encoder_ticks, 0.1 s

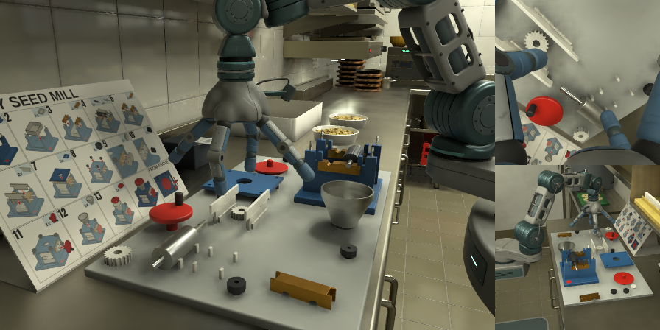R joints 36 -68 26 83 0 71 -57, 558 129 983, -1 0 -100, 2 100 0, 98, tips 0 -59 157, 124 0 138, 0 58 158, -124 0 138. Torso joints 573. Base. Camera 308 717 1199, 35 -89 -30, -93 -37 1
2455,1277,2344,2993,2050,2859,1399,98,0,-59,157,124,0,138,0,58,158,-124,0,138,573,0,0,2048

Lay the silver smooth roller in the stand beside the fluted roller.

2396,1307,2436,2877,2054,2878,1424,98,0,-58,157,124,0,138,0,58,158,-124,0,138,573,0,0,2048
